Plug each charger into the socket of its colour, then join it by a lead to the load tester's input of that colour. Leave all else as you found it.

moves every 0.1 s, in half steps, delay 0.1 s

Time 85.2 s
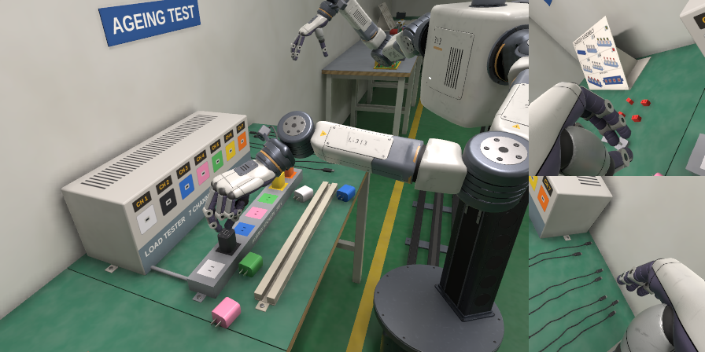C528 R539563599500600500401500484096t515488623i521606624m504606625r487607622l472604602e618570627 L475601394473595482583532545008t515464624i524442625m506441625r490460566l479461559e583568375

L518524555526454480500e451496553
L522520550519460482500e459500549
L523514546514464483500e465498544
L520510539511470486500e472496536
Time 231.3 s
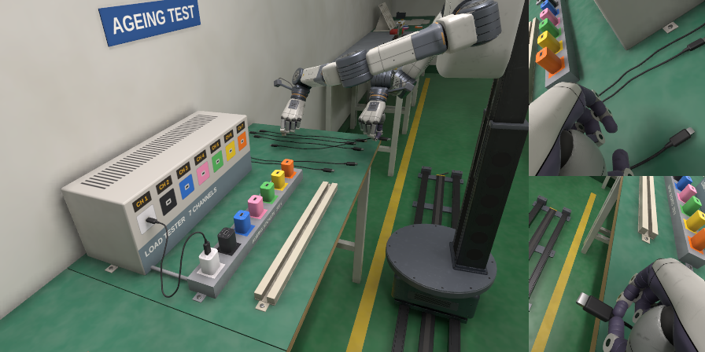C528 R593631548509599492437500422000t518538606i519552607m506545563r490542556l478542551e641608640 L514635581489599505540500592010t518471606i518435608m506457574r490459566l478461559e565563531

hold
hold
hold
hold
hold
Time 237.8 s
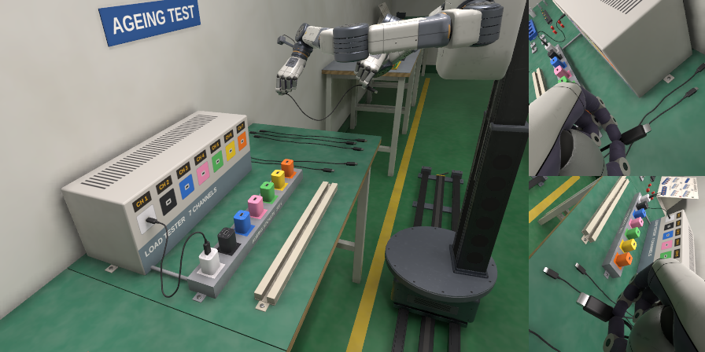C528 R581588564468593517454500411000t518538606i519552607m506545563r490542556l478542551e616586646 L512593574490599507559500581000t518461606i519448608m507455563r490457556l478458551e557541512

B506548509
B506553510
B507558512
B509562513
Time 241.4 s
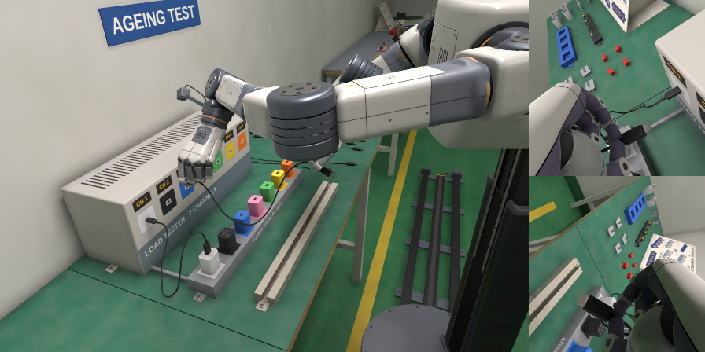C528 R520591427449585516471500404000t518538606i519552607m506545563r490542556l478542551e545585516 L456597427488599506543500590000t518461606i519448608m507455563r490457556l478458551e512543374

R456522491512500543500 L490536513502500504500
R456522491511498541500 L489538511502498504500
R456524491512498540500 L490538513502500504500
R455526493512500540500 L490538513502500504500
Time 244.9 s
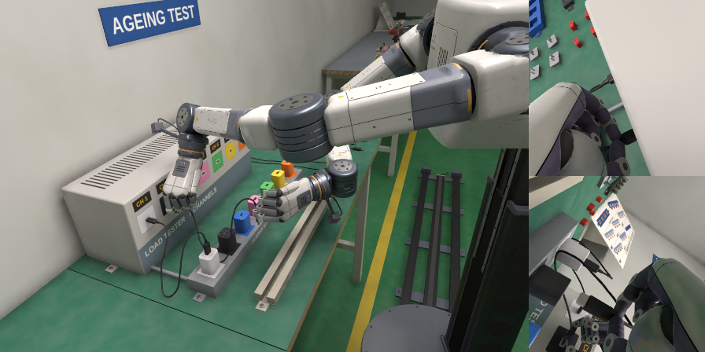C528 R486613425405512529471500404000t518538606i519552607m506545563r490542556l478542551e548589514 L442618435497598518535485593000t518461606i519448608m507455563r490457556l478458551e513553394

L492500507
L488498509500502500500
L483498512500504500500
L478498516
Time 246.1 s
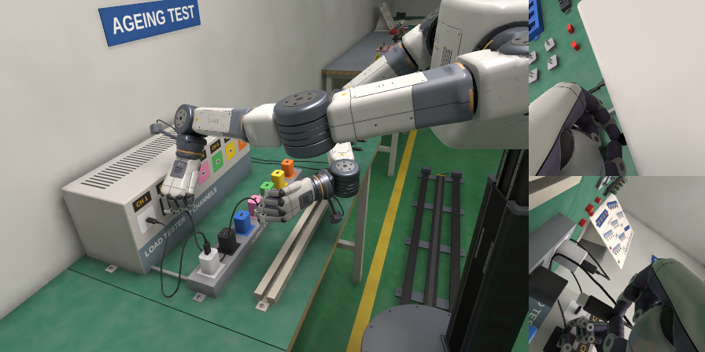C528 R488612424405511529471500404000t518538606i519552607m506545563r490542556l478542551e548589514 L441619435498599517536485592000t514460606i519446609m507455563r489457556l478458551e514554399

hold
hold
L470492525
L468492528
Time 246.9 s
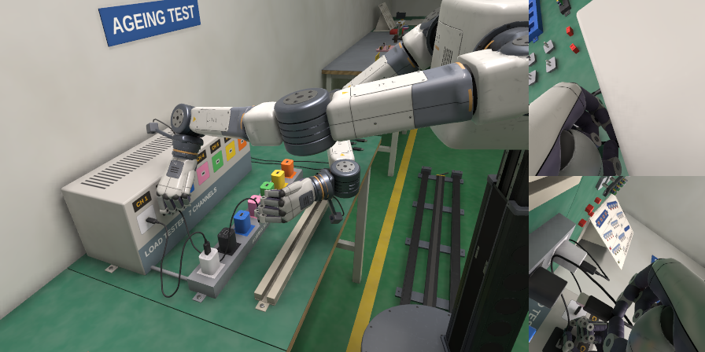C528 R487612424405511529471500404000t518538606i519552607m506545563r490542556l478542551e548589514 L438618434497599517536486592000t510456606i519446609m507455563r489457556l478458551e514553401

hold
Lt512481485i506525481
L500494536500504500500
L505496532
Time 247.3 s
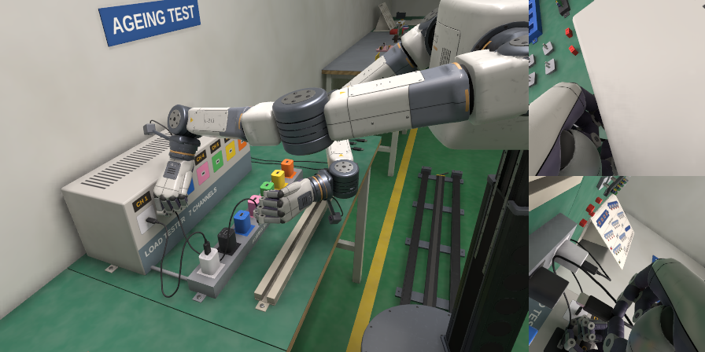C528 R487612424405511529471500404000t518538606i519552607m506545563r490542556l478542551e548589514 L438618434497599517536485592000t509456606i519446609m507455563r489457556l478458551e514553402

L511496529502502501500
L514496524
L516494518500502500500
L515494510500500500500
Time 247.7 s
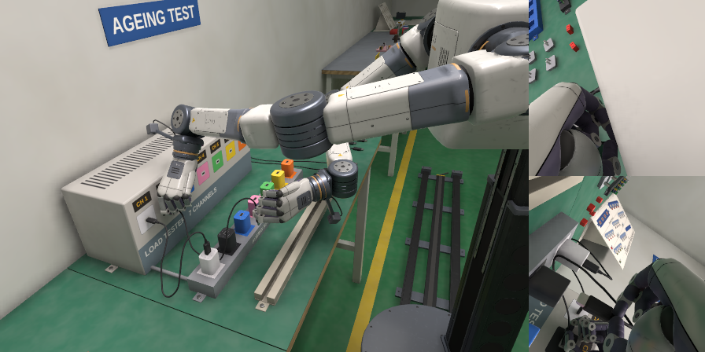C528 R487613424405511529471500404000t518538606i519552607m506545563r490542556l478542551e549589514 L440619435497598517535485592000t510457607i519446610m507455563r489457556l478458551e514554399

L516496502t510482485i505522482
L519502489498500503500t509484489i504518486
L524502486494502508500t509488492i503515489m500500499e498496458
L532502485489506514500t508491495i502511492
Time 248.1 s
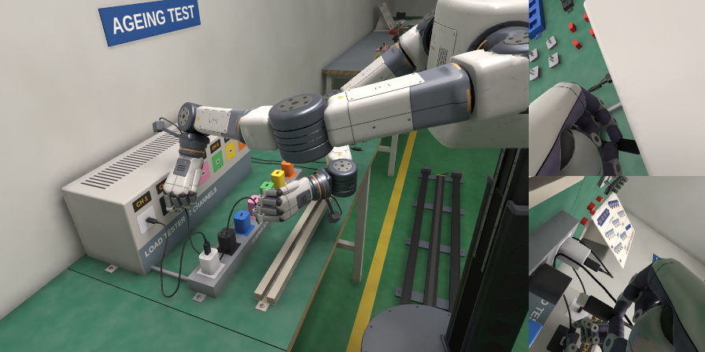C528 R486613425405512529471500404000t518538606i519552607m506545563r490542556l478542551e549589515 L443618435495599517536486592000t510459607i519448609m507455563r489457556l478458551e513554394

L534500489486508517500t508494497i502508495m500501501r500500501l501500501
L535502492488508519500t507495497i501507495m500501504r500501503l501501503
L525502494492506514500
L512502494m500500504r500501503l501501503
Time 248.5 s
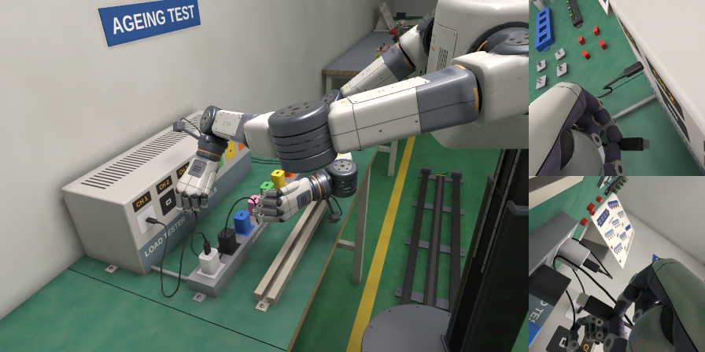C528 R486613425405512529471500404000t518538606i519552607m506545563r490542556l478542551e548589514 L449618432484598509541498591000t512461607i519449609m507456565r490458558l478459552e513554385

hold
L500500500
Lm500500502r500500501l500500501
hold
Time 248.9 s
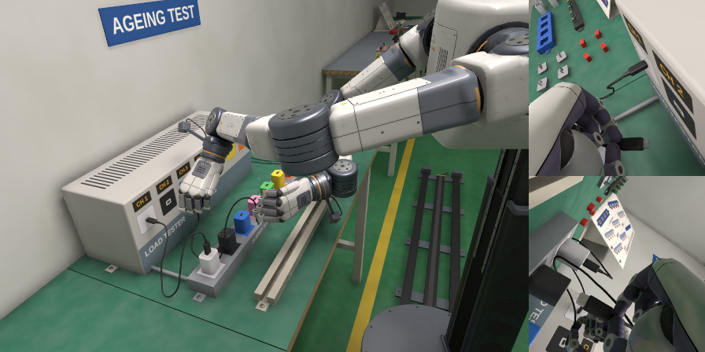C528 R486613425405512529471500404000t518538606i519552607m506545563r490542556l478542551e548589514 L450618432483598508542500591000t512461607i519449609m507456567r490459560l479460554e513554383

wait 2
Lm500500499
Lr500500499l501500499
Lm500500498
Lm500500498r500500498l501499498
Lr500499498
Lm500500498
Ll500500499
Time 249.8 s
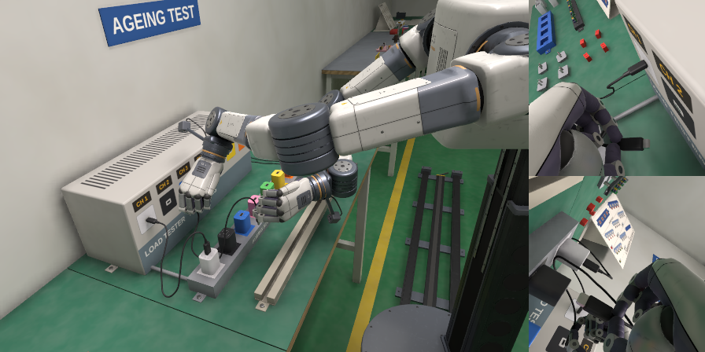C528 R486613425405512529471500404000t518538606i519552607m506545563r490542556l478542551e548589514 L450618432483598508542500591000t512461607i519449609m507456566r490458559l479459553e513554383

R506496502498500496500 L500496500m499500500l500501500
R518488504497500488500 L501488498m500500502r500501501l500501501
R532480505493500477500 L501478498m500500503r500501502l500501502
R542472505491500470500e495486519 L501474498
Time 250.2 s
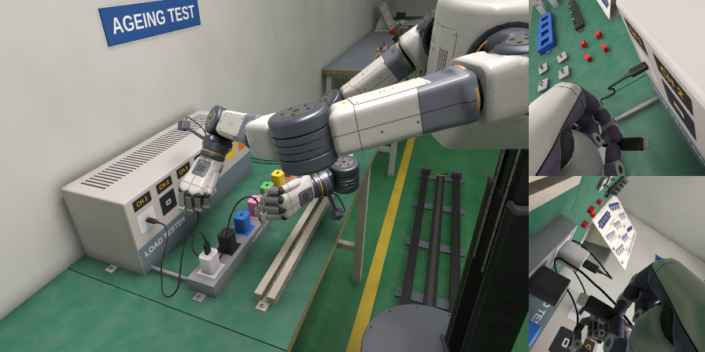C528 R488612425405515529471500404000t518538606i519552607m506545563r490542556l478542551e549589515 L450617432483598508542500591000t512461607i519449609m506456566r490458558l478460553e513553383

R548468507490500464500 L503472500m500500502r500500502l501500502
R548468510488500463500 L503472500
R549468508490500461500 L501472498
R549468508490500461500 L501472498
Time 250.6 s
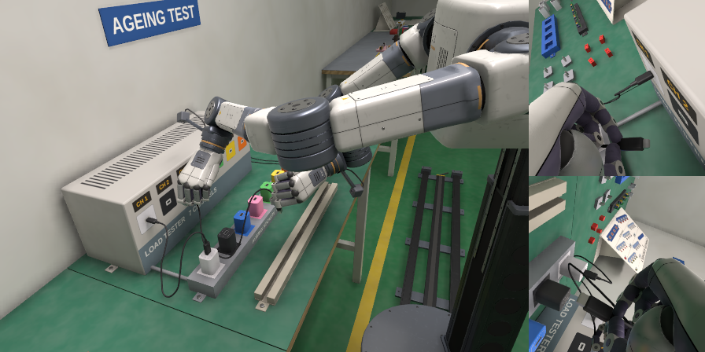C528 R498607427412541526471500404000t518538606i519552607m506545563r490542556l478542551e548587519 L450611432483598508542500591000t512461607i519449609m507456569r490458561l479460555e513551382

R548468507490500461500 L500472500498500499500
R549470508488500463500 L498472499
R549468508488500463500e492488507 L497470500498500499500
R548470510490500461500e491486505 L496470499500500497500
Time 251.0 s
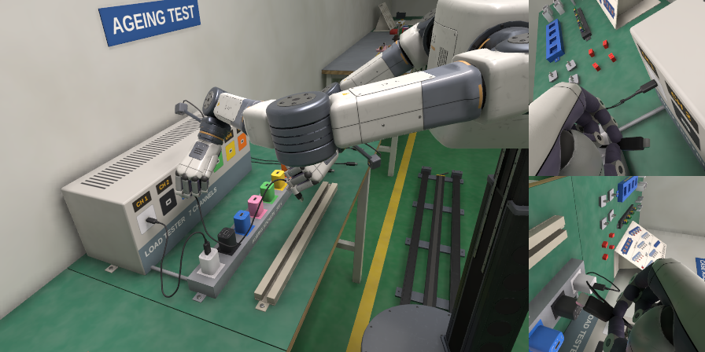C528 R508601428426563522472500404000t518538606i519552607m506545563r490542556l478542551e547585521 L450606431483598508542500591000t512461607i519449609m507456569r490458561l479460556e512548381

R547468509490500461500 L494470498498500496500
R547470509490500461500 L491472498498500496500
R547470509488500463500 L490472500498500496500
R545472507488500463500 L492474501498500496500
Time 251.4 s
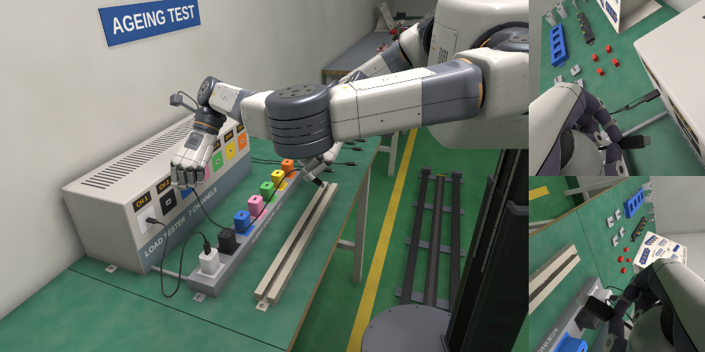C528 R518596429445582516472500404000t518538606i519552607m506545563r490542556l478542551e546583522 L449600431486599507542500591000t513462607i519449609m507456569r490458561l479460556e512546382

R541476506490500467500 L492478501497500495500
R532480505493500474500 L490482500
R520488503496500482500 L493488499
R510494503 L496494499e499488502
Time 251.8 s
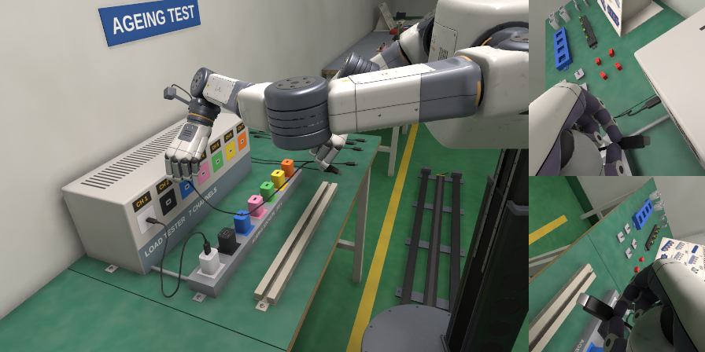C528 R527592431462592510472500404000t518538606i519552607m506545563r490542556l478542551e546583522 L447596431488599505542500591000t513462607i519449609m507456569r490458561l479460556e511543384

hold
hold
hold
B499498499
B498492497
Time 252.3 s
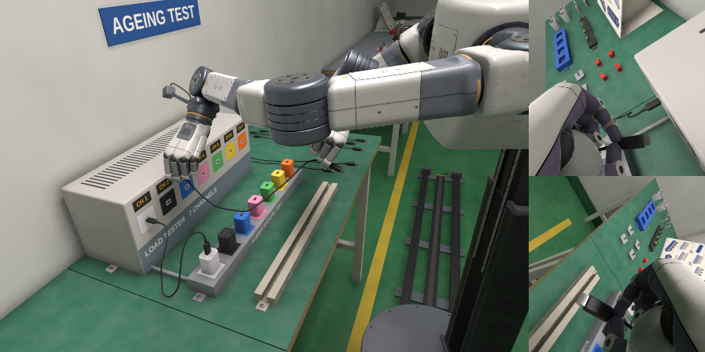C528 R527591431464593510472500404000t518538606i519552607m506545563r490542556l478542551e546583522 L447596431488599505542500591000t513462607i519449609m507456569r490458561l479460556e511542384

B496483495
L502500504498500499500 B492474492
L504498508 B489466489
B488459486
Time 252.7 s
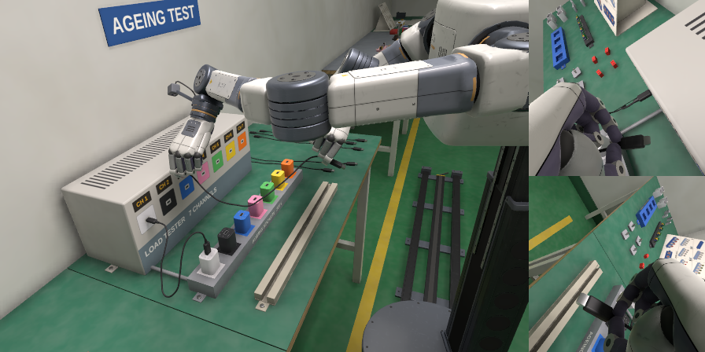C528 R530592438465593511471501404000t518538606i519552607m506545563r490542556l478542551e550583529 L449596439489599506543500590000t513462607i519449609m507456569r490458561l479460556e513542392

B487451484
B486445482
B485440481
B485437480
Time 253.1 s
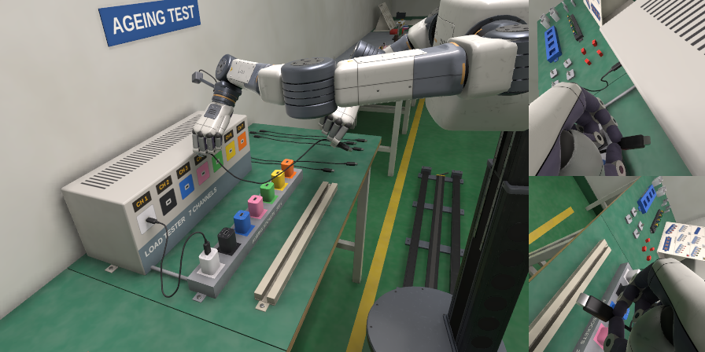C528 R538592462465593513466500406000t518538606i519552607m506545563r490542556l478542551e563583552 L458596467489599506547500588000t513462607i519449609m507456569r490458561l479460556e520542417

B485435479
B486432478
B488431478
B488432478
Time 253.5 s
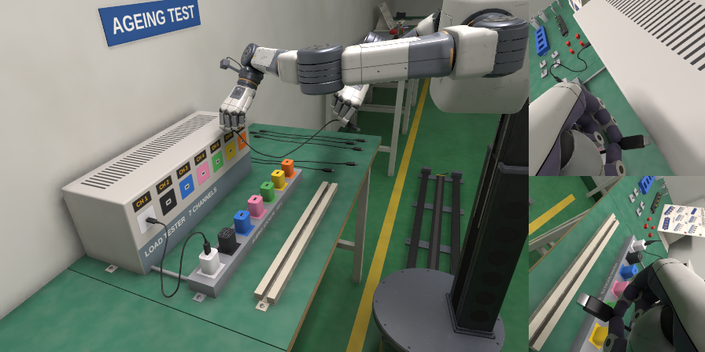C528 R551591494466593515460500408000t518538606i519552607m506545563r490542556l478542551e581583583 L472596504490599506553500585000t513462607i519449609m507456569r490458561l479460556e529542450

B489435479
B492438480
B494443482
B495449484
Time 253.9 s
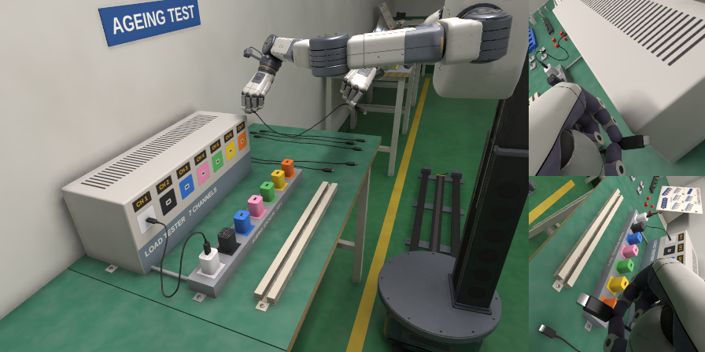C528 R564591527467593517455500411000t518538606i519552607m506545563r490542556l478542551e599583613 L485595542490599506558501581000t513462607i519449609m507456569r490458561l479460556e539542484

B496456486
B496463488
B498471491
R499500494 B499479493
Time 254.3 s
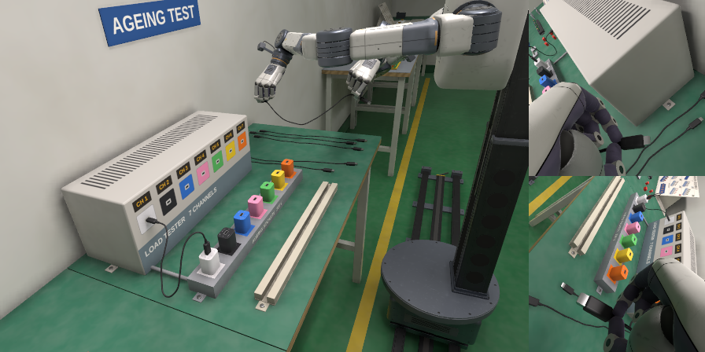C528 R573591549468593518451500413000t518538606i519552607m506545563r490542556l478542551e612583633 L495596568490599507562501579000t513462607i519449609m507456569r490458561l479460556e546542507

B499489496
hold
hold
hold
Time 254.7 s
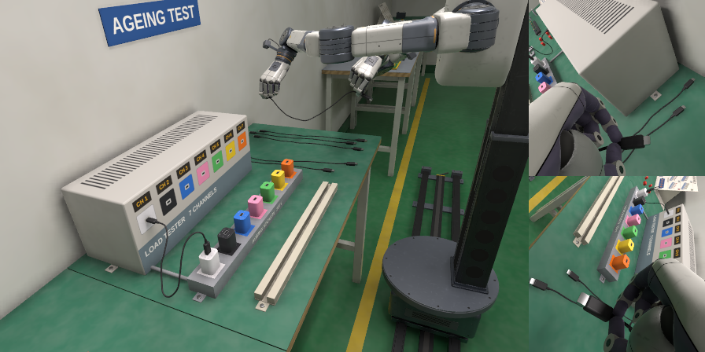C528 R575591556468593519450500414000t518538606i519552608m506545563r490542556l478542551e615583640 L498596576490599507563501578000t513462607i519449609m507456569r490458561l479460556e548542515

hold
hold
hold
hold
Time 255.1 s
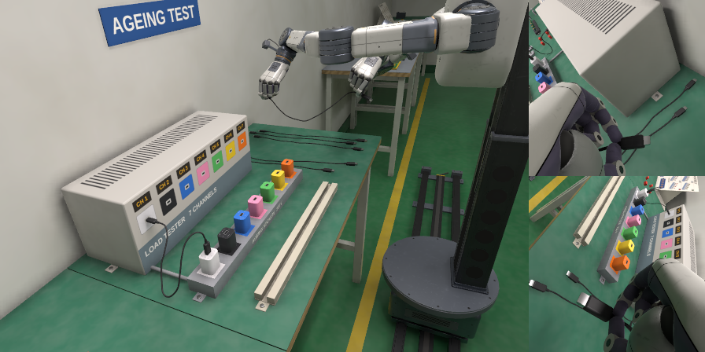C528 R575591555468593519450500414000t518538606i519552608m506545563r490542556l478542551e615583639 L497596575490599507563500578000t513462607i519449609m507456569r490458561l479460556e548542514

hold
R503512492498502496500 L505526497500492500500
R507524488493504492500 L510554497500482500500
R509536482491506488500 L515580497500476500500
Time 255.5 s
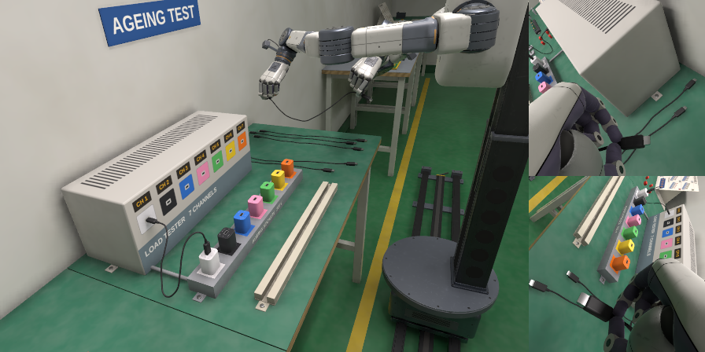C528 R575592555469593519449500414000t518538606i519552608m506545563r490542556l478542551e615583639 L497597575490599507561500579000t513462607i519449609m507456569r490458561l479460556e548542514

R510542477490506487500 L515588497500474500500
R513546474490506487500 L518592494500472500500
R514548475488506486500 L515588494500472500500e521544529
R514548475488508486500 L514582495500476500500
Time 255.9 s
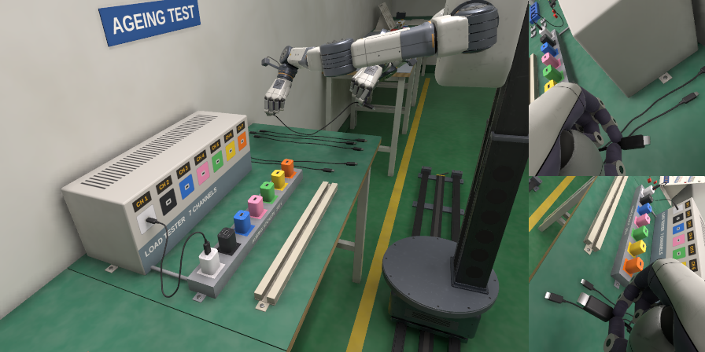C528 R578600551477596514446499416000t518538606i519552608m506545563r490542556l478542551e619589636 L500613574489599505547500588000t513462607i519449609m507456569r490458561l479460556e551552519

R513548477488508486500 L512578497500480500500
R513548474488508486500 L510568497500486500500
R513550474490508484500 L506562499500490500500
R513548474490506484500 L502552497
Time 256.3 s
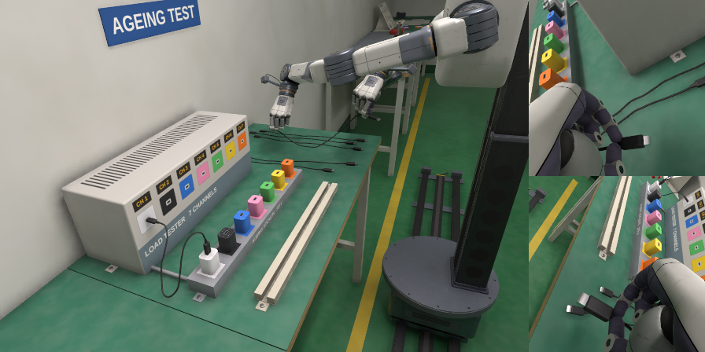C528 R580610546488599507441498419000t518538606i519552608m506545563r490542556l478542551e623595634 L503629573489599504534500594000t513462607i519449609m507456569r490458561l479460556e555560525

R514548475488506486500 L503548500
R514548475488508486500 L500544500
R514548475488508486500 L502544501
R511546476490508487500 L500542500
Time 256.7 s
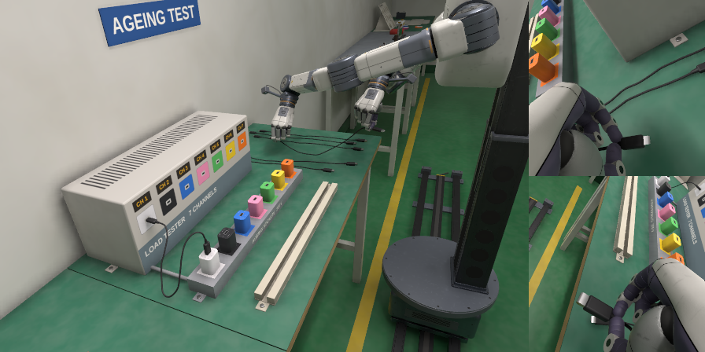C528 R584619540498600500438499422000t518538606i519552608m506545563r490542556l478542551e629601631 L503639573489599503532500595000t513462607i519449609m507456569r490458561l479460556e559565529

R510542477490506487500 L500542500
R509536482491504488500 L500540500
R508528486493504492500 L500536500
R505516494495502496500 L500524500
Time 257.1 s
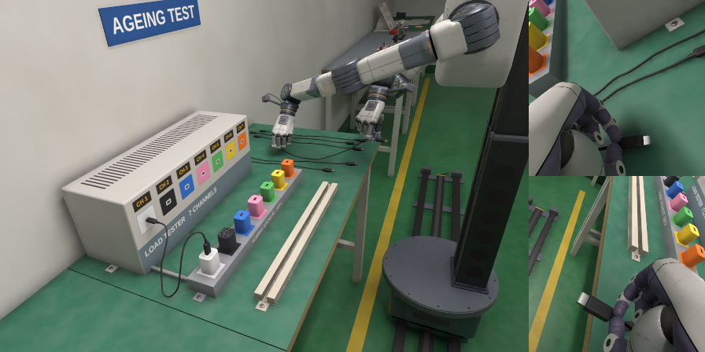C528 R586628536507600493434500425000t518538606i519552608m506545563r490542556l478542551e633605628 L503647573489599503532500595000t513462607i519449609m507456569r490458561l479460556e563569533

R502506497
hold
hold
hold
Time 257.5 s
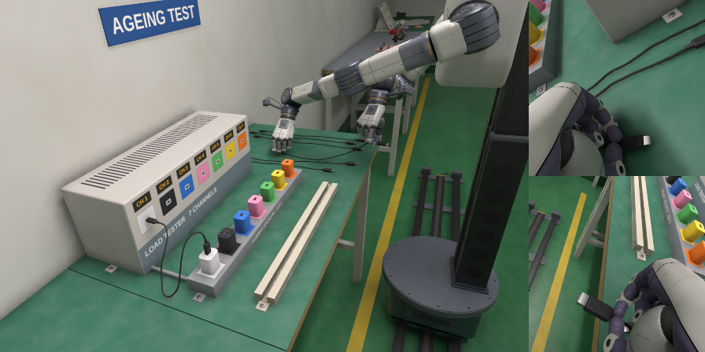C528 R587630535509599491434499425000t518538606i519552608m506545563r490542556l478542551e635606628 L503650573489599503532500595000t513462607i519449609m507456569r490458561l479460556e565571536

hold
hold
L498500499
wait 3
Lt505494497i501505496m500500501r500501501
Lt505500499i500498498m500500502r500500502l500500502
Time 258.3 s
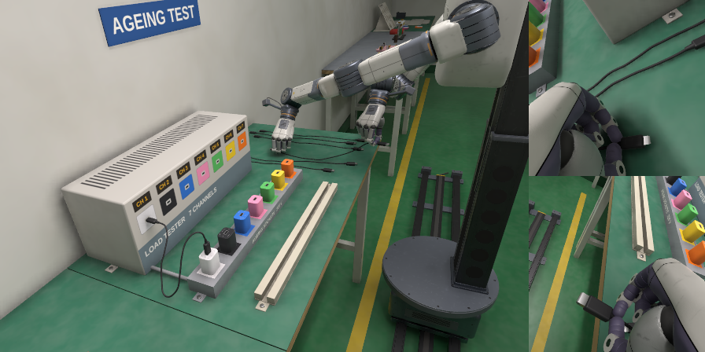C528 R587630535509599491434499425000t517538606i519552608m506545563r490542556l478542551e635606628 L503650573489599503532500595000t513462607i519449609m507456569r490458561l479460556e565571536

Lt505506500i499490499r500502503l500501503
Lt504509501i499488499m500500502r500501503l500501504
Lt501510502i498489500m500500502r500501503l500500502
Lt500505500i499495500l500500501
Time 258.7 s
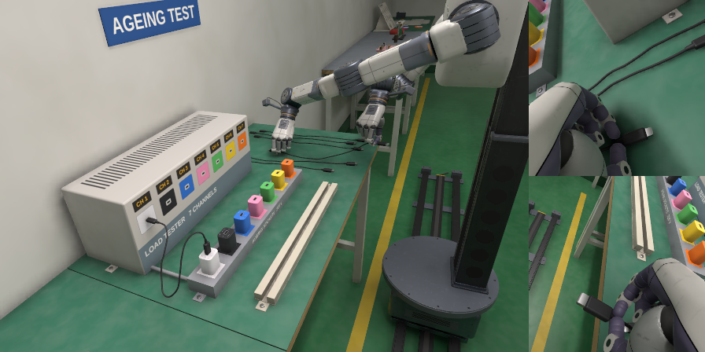C528 R587630535509599491434499425000t517538606i519552608m506545563r490542556l478542551e635606628 L503650573489599503532500595003t517466607i518441608m507456571r490460564l479461558e565571536

Lt500502499m499500503
hold
Lt500500499
Lm500500501
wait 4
L500492500
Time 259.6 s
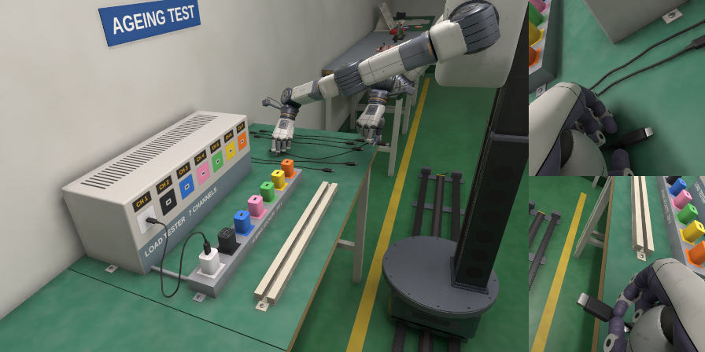C528 R587630535509599491434499425000t517538606i519552608m506545563r490542556l478542551e635606628 L503650573489599503532500595010t518471606i518435608m506457574r490460566l478461559e565571536

L501478498
L505464497500502500500e470478461
L513454493500508500500
R500500500 L521454489500514500500
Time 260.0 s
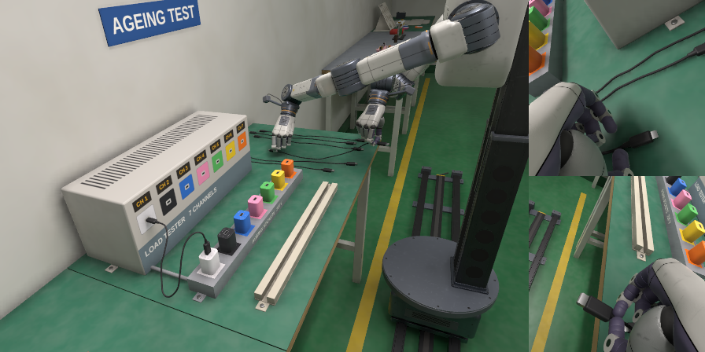C528 R587630535509599491434499425000t517538606i519552608m506545563r490542556l478542551e635606628 L504645572489599504533500594010t518471606i517435608m506457574r490460566l478461559e562569532

L525460487500516500500
L521472489500512500500
L512486494
hold
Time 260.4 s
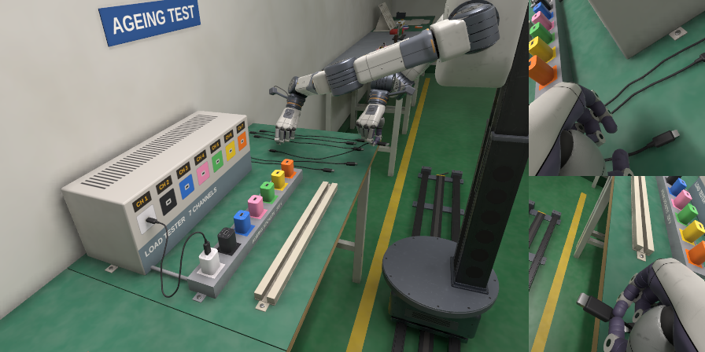C528 R587630535509599491434499425000t517538606i519552608m506545563r490542556l478542551e635606628 L508638570489599505541501591010t518471606i517435608m506457574r490460566l478461559e555565520

hold
hold
L485520509500504500500
L472540516500508500500
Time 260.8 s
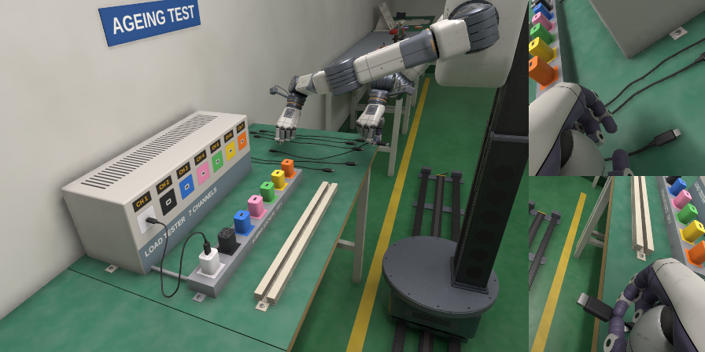C528 R587630535509599491434499425000t517538606i519552608m506545563r490542556l478542551e635606628 L508638570489599505542500591010t518471606i517435608m506457574r490460566l478461559e555565519

L471554518500510500500
L477552513
L488542506502504501500
L496532502
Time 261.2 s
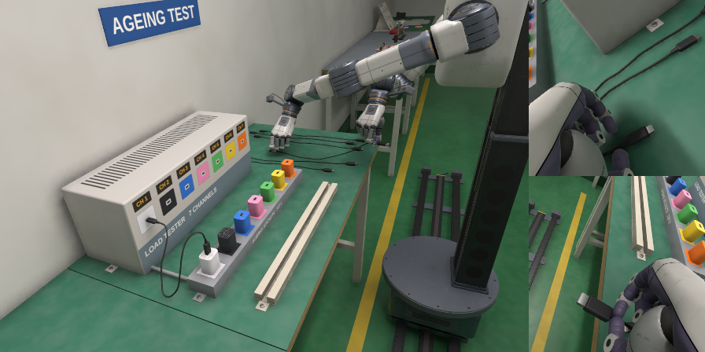C528 R587630535509599491434499425000t517538606i519552608m506545563r490542556l478542551e635606628 L503648573489599505546500589010t518471606i517435608m506457574r490460566l478461559e559569527

L500518500
L500508500500500500500
hold
hold
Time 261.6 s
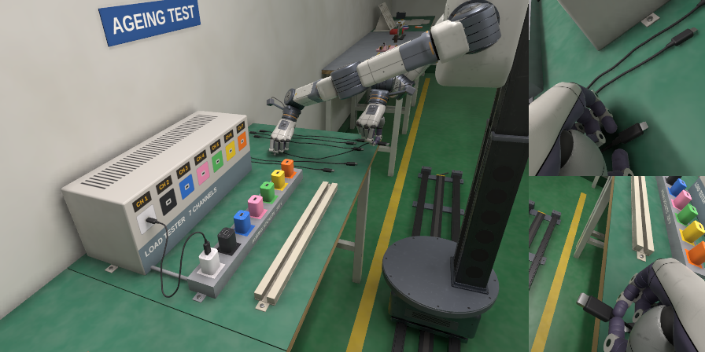C528 R587629535509599491434499425000t517538606i519552608m506545563r490542556l478542551e635605628 L503650573489599506547500588010t518471606i518435607m506457574r490460566l478461559e561571529

Lt500495501i501504501
hold
Li500505500
Li500505500
Li500505500
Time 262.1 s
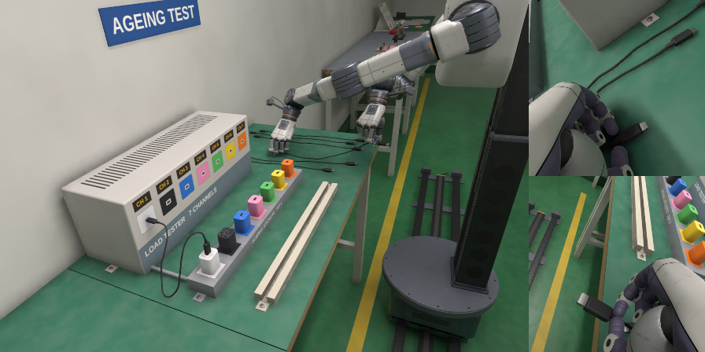C528 R587630535509599491434499425000t517538606i519552608m506545563r490542556l478542551e635606628 L503650573489599506547500588004t518467606i518439608m506456574r490460566l478461559e561571529

Lt500498500i501505500
Lt500497500i501505500
Lt500497500i501505500
Lt500498498i500503498m500500499
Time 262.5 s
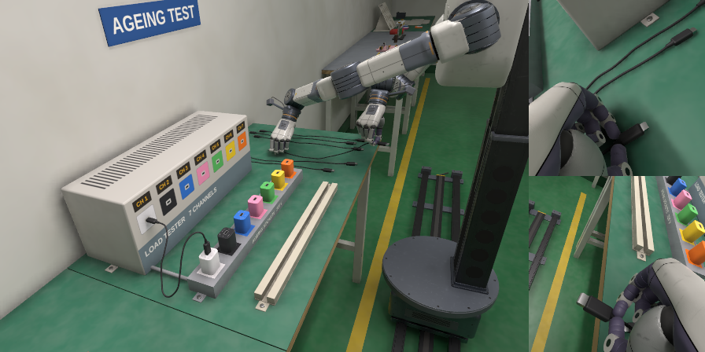C528 R587630535509599491434499425000t517538606i519552608m506545563r490542556l478542551e635606628 L503650573489599506547500588001t518466606i519444608m506456574r490460566l478461559e561571529

Lt502489494i502510493m500500497r500499498l501500498
Lt501491495i501508495r500500497
Lt501494498i501505498m500500497l501500497
Li501505498m500500497r500500497
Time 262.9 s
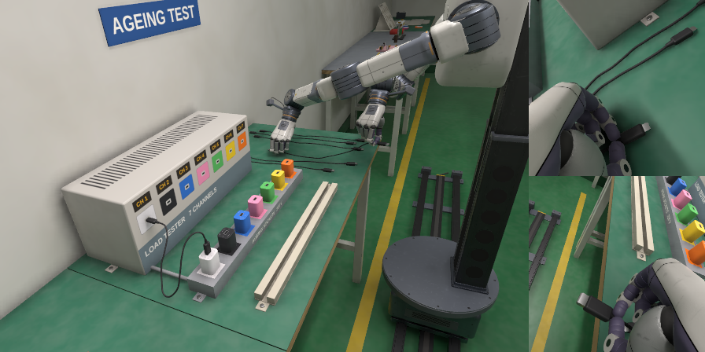C528 R587630535509599491434499425000t517538606i519552608m506545563r490542556l478542551e635606628 L503651573489599506547500588000t518463604i519447606m506456572r490460564l479461558e561571529

Lt501493497i501506497m500500497l500499498
Li501507497r500499498
hold
R499498502 L500502500t501492496i502508496m500500499l500500499
R494484508505498504500 L502494501t501491496i502509496r500499499
